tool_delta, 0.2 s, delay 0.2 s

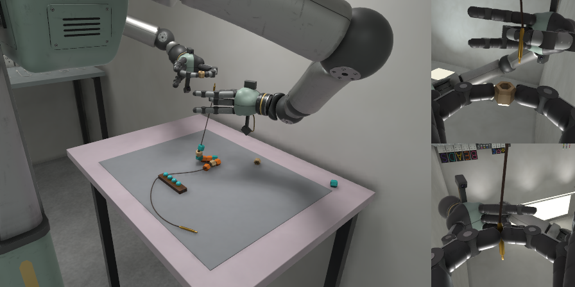R -4 264 882, -87 1 50, -50 -1 -87, 0, tips 0 -12 129, 23 84 143, 0 6 131, -23 78 145. L -37 217 921, 38 7 -92, 92 3 38, 17, tips 0 20 128, 23 -81 144, 0 -15 131, -23 -79 144. Base. Camera 487, 1 43 90, 100 -2 0

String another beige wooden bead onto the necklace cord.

R500501499500500500500t500505497i500506497m500492495r500500500 L479517560499492504485t500496498i500500500m500507497r500500500 B500500500
